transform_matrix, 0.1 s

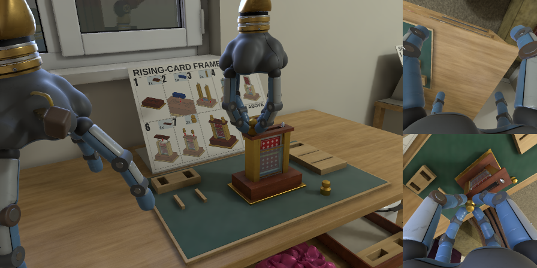R 616 -238 925, 0 0 -100, -100 -3 0, 24, tips 0 -22 179, 21 0 178, 0 21 179, -22 0 179. L 547 143 906, 1 -10 -100, -83 56 -7, 195, tips 0 110 179, 110 0 179, 0 -110 179, -110 0 179. Base. Camera 154 155 1127, 81 -47 -35, -52 -85 -5
right matrix: 0.026 -1.000 -0.001 0.616 -1.000 -0.026 -0.002 -0.238 0.002 0.001 -1.000 0.925; gripper: 0.024; thumb: 0.000 -0.022 0.179; index: 0.021 0.000 0.178; middle: 0.000 0.021 0.179; ring: -0.022 0.000 0.179
left matrix: -0.560 -0.828 0.015 0.547 -0.825 0.556 -0.098 0.143 0.073 -0.067 -0.995 0.906; gripper: 0.195; thumb: 0.000 0.110 0.179; index: 0.110 0.000 0.179; middle: 0.000 -0.110 0.179; ring: -0.110 0.000 0.179
base: 0.000 0.000 0.000

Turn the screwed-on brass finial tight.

right matrix: 0.431 -0.902 -0.002 0.616 -0.902 -0.431 -0.002 -0.238 0.001 0.002 -1.000 0.925; gripper: 0.023; middle: 0.000 0.022 0.179
